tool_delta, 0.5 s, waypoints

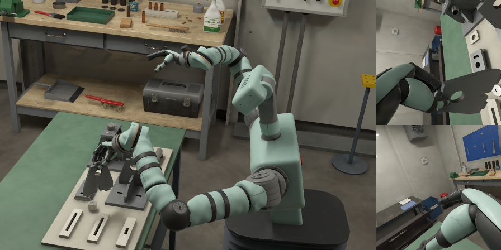R -83 838 1925, -88 41 -24, -31 -11 94, 81, tips 13 -10 103, 18 89 104, 3 90 105. L -235 1035 1518, -49 84 -23, 53 8 -85, 3, tips 14 -33 105, 18 -48 105, 4 -48 105. Base. Camera 1241, 3 49 87, 100 -6 0

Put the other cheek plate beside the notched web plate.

R500500500 L573484451536505555497t501483493i499509496m500506497 B500500500
